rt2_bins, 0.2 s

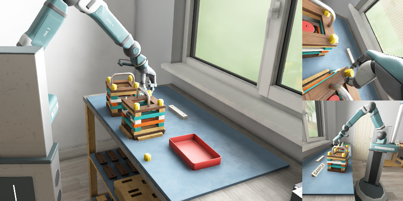R 325 -486 176, -22 -7 -97, 71 -69 -11, 14, tips 15 25 123, 16 66 124, 6 43 71. Base. Camera -1079 -396 714, 92 -7 -38, -6 -100 3

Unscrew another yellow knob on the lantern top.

0 128 127 128 157 97 49 223 128 130 128 128 128 128 128 128 129 128 128 128
